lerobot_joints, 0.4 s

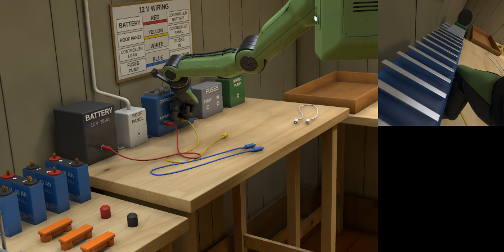R joints 37 35 42 -81 103, 512 -578 28, 23 8 -97, -51 -84 -19, 13, tips 16 27 106, 17 65 108, 7 45 66, -10 41 59. Torso joints 787. Base. Camera 311 1261 530, 9 -96 -27, -100 -8 -6
{"j1.pos": 37.0, "j2.pos": 35.0, "j3.pos": 41.6, "j4.pos": -80.8, "j5.pos": 103.0, "grip.pos": 13, "thumb_x.pos": 15.7, "thumb_y.pos": 26.9, "thumb_z.pos": 105.9, "index_x.pos": 17.4, "index_y.pos": 65.1, "index_z.pos": 108.1, "middle_x.pos": 6.8, "middle_y.pos": 44.5, "middle_z.pos": 66.4, "ring_x.pos": -10.1, "ring_y.pos": 41.4, "ring_z.pos": 59.3, "t1.pos": 787.2, "forward.pos": 0.0, "left.pos": 0.0, "turn_left.pos": 0.0}

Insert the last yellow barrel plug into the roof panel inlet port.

{"j1.pos": 35.2, "j2.pos": 35.5, "j3.pos": 46.2, "j4.pos": -84.2, "j5.pos": 103.3, "grip.pos": 13, "thumb_x.pos": 17.5, "thumb_y.pos": 27.7, "thumb_z.pos": 106.3, "index_x.pos": 17.2, "index_y.pos": 65.7, "index_z.pos": 108.0, "middle_x.pos": 5.8, "middle_y.pos": 43.6, "middle_z.pos": 73.0, "ring_x.pos": -10.1, "ring_y.pos": 40.5, "ring_z.pos": 65.4, "t1.pos": 787.2, "forward.pos": 0.1, "left.pos": 0.0, "turn_left.pos": 0.0}
